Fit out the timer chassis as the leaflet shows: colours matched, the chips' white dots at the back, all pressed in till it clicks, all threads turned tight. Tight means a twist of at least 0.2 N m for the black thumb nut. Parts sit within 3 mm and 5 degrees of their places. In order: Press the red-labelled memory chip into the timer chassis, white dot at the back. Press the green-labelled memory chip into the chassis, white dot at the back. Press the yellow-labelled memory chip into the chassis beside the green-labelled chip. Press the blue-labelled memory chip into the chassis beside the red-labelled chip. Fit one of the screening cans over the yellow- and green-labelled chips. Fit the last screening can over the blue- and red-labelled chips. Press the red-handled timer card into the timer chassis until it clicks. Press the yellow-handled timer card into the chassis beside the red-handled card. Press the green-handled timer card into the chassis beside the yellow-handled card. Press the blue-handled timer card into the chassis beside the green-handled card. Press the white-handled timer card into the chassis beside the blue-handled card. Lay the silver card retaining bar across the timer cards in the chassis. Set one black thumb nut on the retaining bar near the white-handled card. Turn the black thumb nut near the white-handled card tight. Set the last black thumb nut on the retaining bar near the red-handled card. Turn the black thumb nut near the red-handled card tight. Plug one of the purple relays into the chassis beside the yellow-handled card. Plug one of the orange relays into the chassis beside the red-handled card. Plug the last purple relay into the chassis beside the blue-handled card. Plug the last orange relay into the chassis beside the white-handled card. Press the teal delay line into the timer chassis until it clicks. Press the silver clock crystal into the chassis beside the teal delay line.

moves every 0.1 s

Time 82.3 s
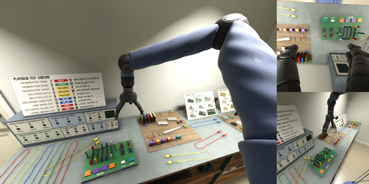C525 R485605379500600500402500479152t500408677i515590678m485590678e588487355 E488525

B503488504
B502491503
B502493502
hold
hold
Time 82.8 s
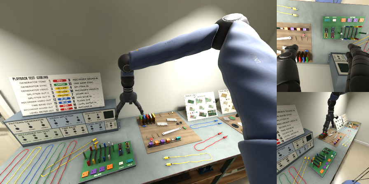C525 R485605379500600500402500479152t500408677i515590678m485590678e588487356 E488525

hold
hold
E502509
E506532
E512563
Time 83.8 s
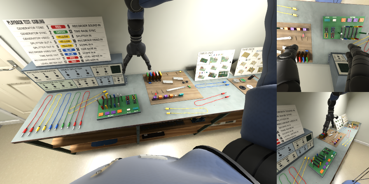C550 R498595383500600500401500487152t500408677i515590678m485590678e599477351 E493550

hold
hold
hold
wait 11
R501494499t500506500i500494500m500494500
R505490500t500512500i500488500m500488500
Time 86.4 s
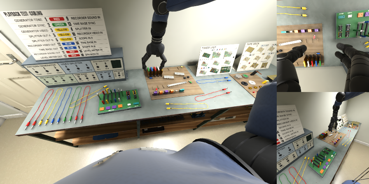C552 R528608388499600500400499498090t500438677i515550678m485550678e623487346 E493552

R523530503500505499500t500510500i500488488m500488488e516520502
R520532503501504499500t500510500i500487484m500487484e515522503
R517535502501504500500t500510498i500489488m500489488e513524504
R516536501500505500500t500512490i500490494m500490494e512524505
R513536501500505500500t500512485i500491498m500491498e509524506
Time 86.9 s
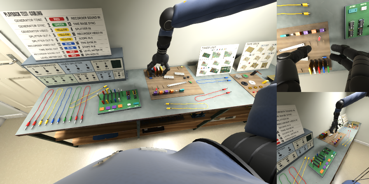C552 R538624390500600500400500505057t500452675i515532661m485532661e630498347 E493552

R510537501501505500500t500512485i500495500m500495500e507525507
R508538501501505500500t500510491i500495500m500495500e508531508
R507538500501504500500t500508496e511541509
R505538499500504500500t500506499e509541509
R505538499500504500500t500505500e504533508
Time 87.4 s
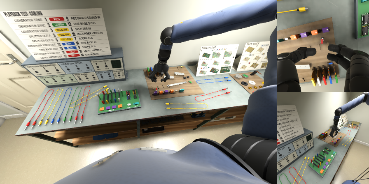C552 R543646391500600499401500515030t500471658i515523660m485523660e633514352 E493552

R502535500501503500500e499525508
R501531499t500505499i500498499m500498499e498521507
R500525498t500503500i500499500m500499500
R500520498t500503499i500497499m500497499
R500513499t500500501i500501501m500501501
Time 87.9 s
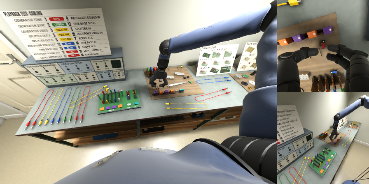C552 R544662391500600500401500517023t500476658i515521660m485521660e632524355 E493552

R499509499
R499505499500501500500
Ri500501500m500501500
hold
R499499499
hold
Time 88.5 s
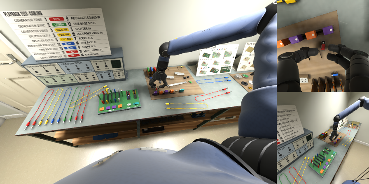C552 R544665391500600500402500518024t500476659i515523660m485523660e632526356 E493552

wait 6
R499497498
hold
hold
hold
R499503499
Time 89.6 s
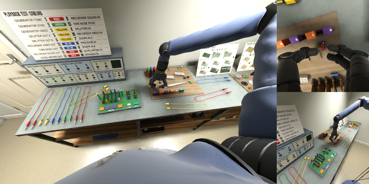C552 R544665391500600500402500518024t500476659i515523660m485523660e632526356 E493552

R499508499
R500514499e503518502
R500516499e504526502
R500515499e505524501
R499511499501501500500
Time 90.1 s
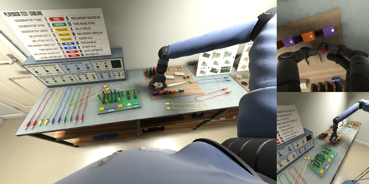C552 R544672391500600500402500518024t500476659i515523660m485523660e633534357 E493552

R499507499
R498504499
R499501499
hold
Rt500504500i500496500m500496500
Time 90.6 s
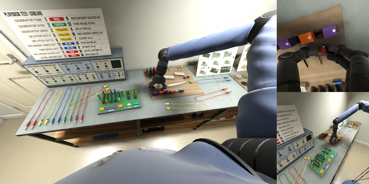C552 R544675391500600500402500519024t500476659i515523660m485523660e633536357 E493552

Rt500505500i500495500m500495500
Rt500505500i500495500m500495500
Rt500503500i500495500m500495500
Rt500503500i500495500m500495500
Rt500503500i500495500m500495500
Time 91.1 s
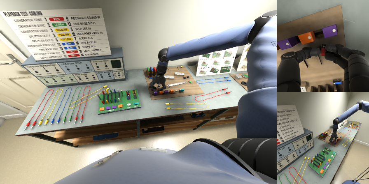C552 R544675391500600500402500519011t500482659i515516660m485516660e633536357 E493552

Rt500504500i500495500m500495500
Rt500504500i500495500m500495500
Rt500500499i500499499m500499499
Rt500505496i500496497m500496497
Rt500510493i500492495m500492495
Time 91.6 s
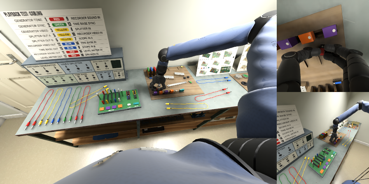C552 R544675391500600500402500519007t500483659i515512660m485512660e633536357 E493552

R499499499t500513492i500490494m500490494
hold
Rt500514492i500489494m500489494
R499498499
hold
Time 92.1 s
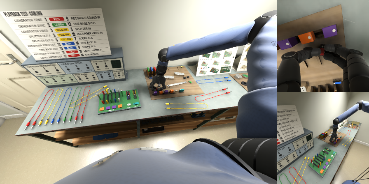C552 R544675391500600500402500519006t500484659i515513660m485513660e633536357 E493552

R499498499
hold
hold
R499498499
hold
hold
R499498499
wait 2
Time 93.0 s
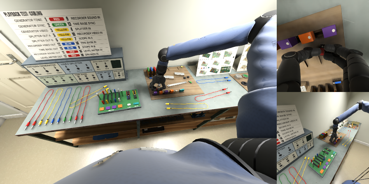C552 R544674391500600500402500519006t500484660i515512660m485512660e633536357 E493552

hold
R499492499
R497485498500499500500
R490479497500495500500
R483478496500489499500e489486505
R479481496500482499500e483486508
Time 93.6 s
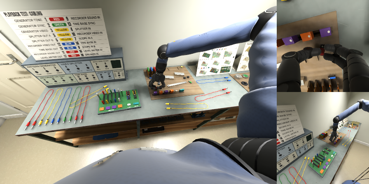C552 R540667390500600501401500511006t500484660i515512660m485512660e631531358 E493552

R479486496499476500500e485488507
R480490495499471500500e485491507
R482492495500468500500e484492507
R481492496500466500500e484491507
R480492496500466500500e483491507
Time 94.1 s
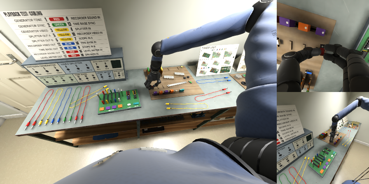C552 R531663389500600500408500460006t500484660i515512660m485512660e622525361 E493552

R479493495500467500500e482492507
R480494495500468500500e482493507
R480494496500467500500e481493507
R480494496500467500500t500514490e482492506
R480495495500467500500e481492506
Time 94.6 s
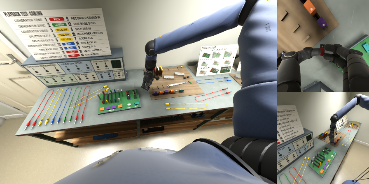C552 R521660387500600500447500415006t500484660i515512660m485512660e612520365 E493552

R480495495500467500500e481493506
R479495495500466500500e480493506
R479495496500466500500e481493505
R480495496500467500500e482491504
R480495496500467500500e482491504
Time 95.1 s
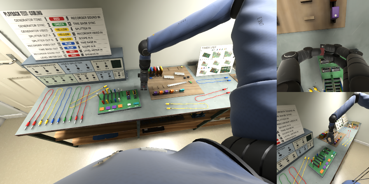C552 R511658385500600500505500400006t500484659i515512660m485512660e601514368 E493552

R480495495500467500500e480492504
R480495495500467500500e480493504
R480495495500467500500e480492503
R479495496500467500500e479492503
R479495496500467500500e479493503
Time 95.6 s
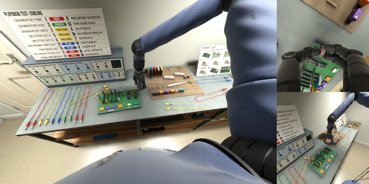C552 R500656383500600500560500420006t500484659i515512660m485512660e590509370 E493552

R480496495500467500500e479492502
R480497495500467500500e479493502
R479497495500466500500e478494502
R480496496500467500500e478493501
R480497496500468500500e478492500
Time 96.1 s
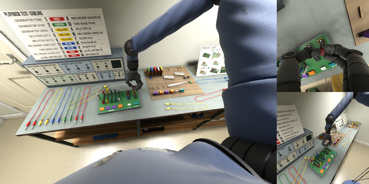C552 R491655381500600500593500463006t500484659i515512660m485512660e577504370 E493552

R480498496500470501500e478494500
R481500495500473500500e479497501
R480502495500477500500e478500502
R478505495500482500500
R480509496500489500500
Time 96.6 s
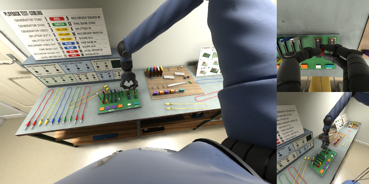C552 R480656379500600500599500514006t500484659i515512660m485512660e565501371 E493552

R485513497500495500500
R492513498
R497510498
R499505498
R499502499
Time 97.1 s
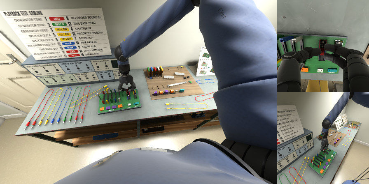C552 R476662378500600500598500519006t500484659i515512660m485512660e560506373 E493552

R499500499
hold
hold
hold
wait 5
R500503500500499501500e508509503
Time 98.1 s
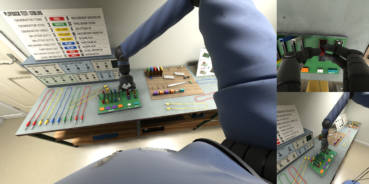C552 R476662379500600500598500518006t500484659i515512660m485512660e560506373 E493552

R501506501500499503500t500515489i500490495m500490495e516518505
R501508501500500503500e519522506
R501508500500500502500e516521506
R500508499500500501500
R499507499
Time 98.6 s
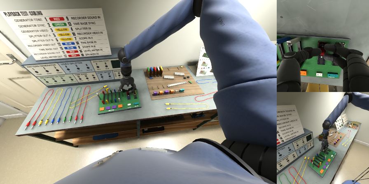C552 R477667379496600500598504519006t500484659i515513661m485513661e567515375 E493552

R498506499
R499505499
R500506499
R500508499
R500511499
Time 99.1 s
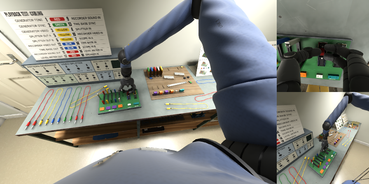C552 R476669380496600500598504519007t500484658i515513660m485513660e567517376 E493552

R500513499t500513492i500488494m500488494
R500514499
R501512499
hold
hold
R500506499t500507497i500494498m500494498
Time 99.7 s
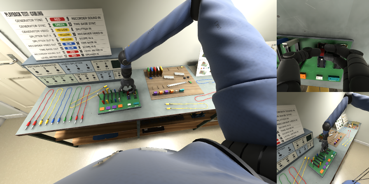C552 R476671380496600500598504519007t500483657i515513659m485513659e566518377 E493552

R500503499t500501500i500499500m500499500
R500501499t500498500i500501500m500501500
R500499499t500497500i500503500m500503500
Rt500496500i500505500m500505500
R499496498t500496500
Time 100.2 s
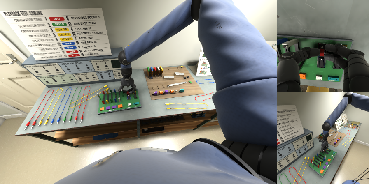C552 R477670379496600500598504519011t500481657i515514659m485514659e567518376 E493552

R500490498t500499501i500505501m500505501
R500483499t500498501i500505501m500505501
R504474500500501500500t500498501m500505501
R508467501500503499500i500503500e512477492
R518469503499506499500
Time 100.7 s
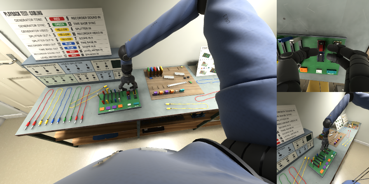C552 R478663379496600500598504518022t500477658i515521660m485522660e571511374 E493552

R527475506499510499500i500501500
R540486509499517499500
R549495512500524499500e545501492
R555500512499529498500
R556500513499532498500
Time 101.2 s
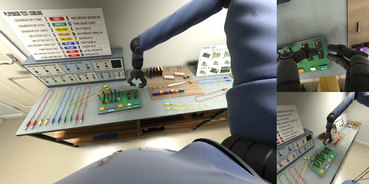C552 R500654385498600500598502483024t500476658i515522660m485523660e591507369 E493552

R556500512500532498500
R556500512500533498500e549508485
R556500512500533499500e547507483
R556500513500533499500e545508482
R556500513500533499500
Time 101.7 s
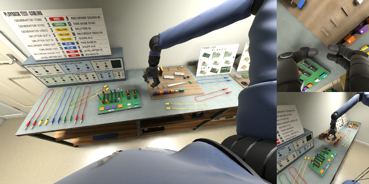C552 R530655392499600500572501430024t500476658i515522660m485523660e617511360 E493552

R556501513500533499500
R556500513500533499500e552529477
R557500513500533499500e554541475
R557501512500533499500e550536473
R557500513500533499500e539522474
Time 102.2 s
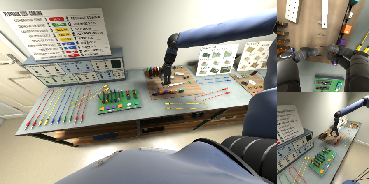C552 R560656399499600499519500402024t500476658i515522660m485523660e644525347 E493552

R555499513501533499500e532513475
R556499513501533499500e528511476
R556500513500533499500e526511477
R556500513500532499500e524512478
R556500513500533499500e522512479
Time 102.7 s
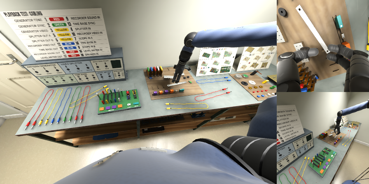C552 R589656407499600500461499408024t500476658i515522660m485523660e659530334 E493552

R556500513501533499500e519509480
R556499513501532499500e516507482
R557499513500531499500
R554500512500526499500
R549503510500519499500
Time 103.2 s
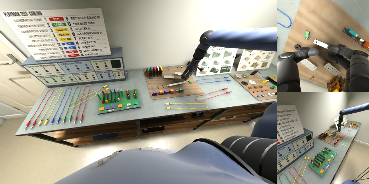C552 R619657414499600499418499443024t500476658i515522660m485523660e668534324 E493552

R541507509501512499500
R531512507501507499500e501507500
R520517504
R510517502
R503514500
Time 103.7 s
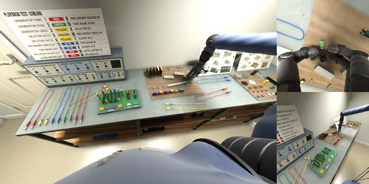C552 R634664418500600500411499454024t500476658i515522660m485523660e669538322 E493552

R500509499
R499504499
R499501499
hold
R499499499
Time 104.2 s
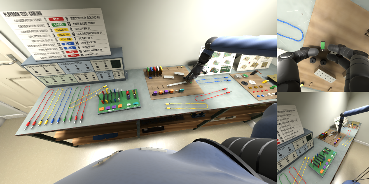C552 R634668418500600500411500454024t500476658i515522660m485523660e669540323 E493552

hold
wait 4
R499504498
R499510497
R500513497
R500512498
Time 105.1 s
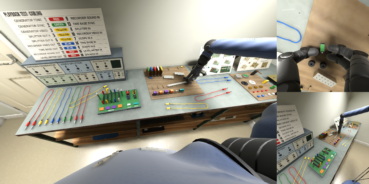C552 R634672417500600500411500454024t500476658i515522660m485523660e669541323 E493552

R500509499
R499506499
hold
R499499499
Rt500504500i500496500m500496500
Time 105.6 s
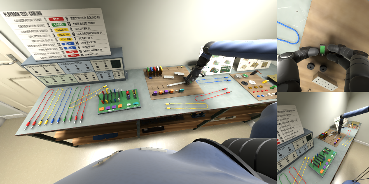C552 R634675417500600500411500454024t500476658i515522660m485523660e669543324 E493552

Rt500505500i500495500m500495500
Rm500495500
Rt500503500i500495500m500495500
Rt500503500i500495500m500495500
Rt500503500i500495500m500495500
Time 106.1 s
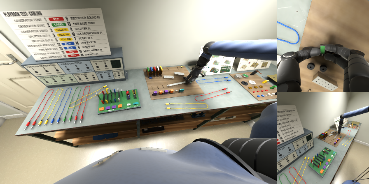C552 R634675417500600500411500454010t500482658i515515660m485515660e669543324 E493552

Rt500503500i500495500m500495500
Rt500499500i500499500m500499500
Rt500502498i500498498m500498498
hold
Rt500504499i500498499m500497499
hold
R499498499t500504499i500497500
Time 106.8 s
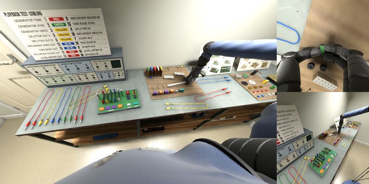C552 R634675417500600500411500454007t500483658i515513659m485513660e669543324 E493552

R499498499t500504498i500497499m500497499
R499498499t500505497i500496498m500496498
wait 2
R499497499t500507497i500495498m500495498
hold
Rt500508496i500494497m500494497
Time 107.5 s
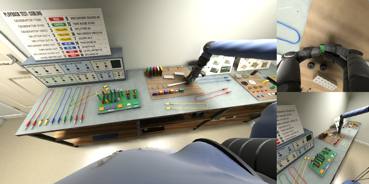C552 R634675417500600500411500454007t500484659i515513660m485513660e669543324 E493552

hold
Rt500509495i500492497m500492497
hold
hold
Rt500510493i500492495m500492495
hold
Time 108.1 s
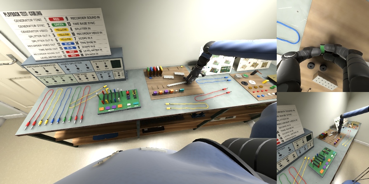C552 R634675417500600500411500454006t500483659i515512661m485512661e669543324 E493552

Rt500511493i500491495m500491495
R499497499
R499491498t500513492i500490495m500490495
R496484498e498494502
R487479495e499491500
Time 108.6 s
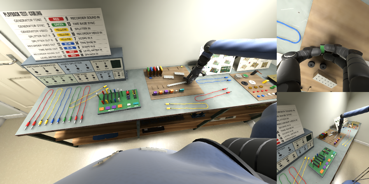C552 R634672417500600500411500454006t500484659i515512661m485512661e669541323 E493552

R475476491t500514491i500489494m500489494e498490501
R460478485499501500500
R447481482499502500500
R439488480499503500500
R437492479500504500500e488497515
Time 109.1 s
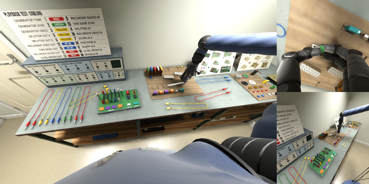C552 R613662410500600500410500456006t500484659i515512661m485512661e667537325 E493552

R436493478500504500500e485495518
R436493477499504500500e484497520
R436494477499505501500e481499522
R436494478499505501500e478498524
R437493479500504501500e475498525
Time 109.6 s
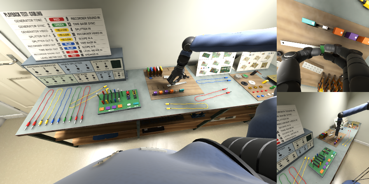C552 R580660399501600500407501464006t500484659i515512661m485512661e658535336 E493552

R437493479500504500500e472496527
R436493478500505500500e468497529
R437494478499505501500e468499528
R436493478499504501500e464500529
R437493478500504501500e459498529
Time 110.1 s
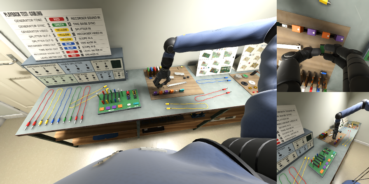C552 R551658389500600500404500471006t500484659i515512661m485512661e640533351 E493552

R437494479500504500500
R437493479500504501500
R436494478499504501500e451501527
R438495478500504501500e448497525
R442497480500504500500e445484522
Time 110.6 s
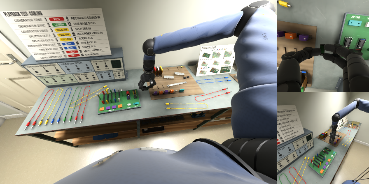C552 R515655377501600500402501478006t500484659i515512661m485512661e614531366 E493552

R448499482500503501500e448486517
R457503486e459497513
R465508488500501501500e469508511
R476512491
R485515493
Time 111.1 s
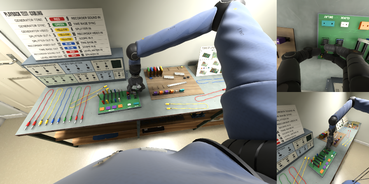C552 R495657371500600500402500482006t500484659i515512661m485512661e593529374 E493552

R493513497
R497510498
R499506499
hold
R499499500
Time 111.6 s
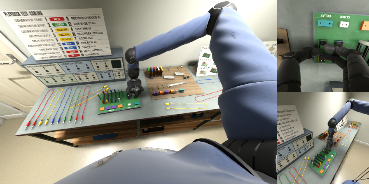C552 R492663370500600500402500482006t500484659i515512661m485512661e590533375 E493552

R499499499
hold
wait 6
R499502499500500499500
R499504498
R499506498500499499500
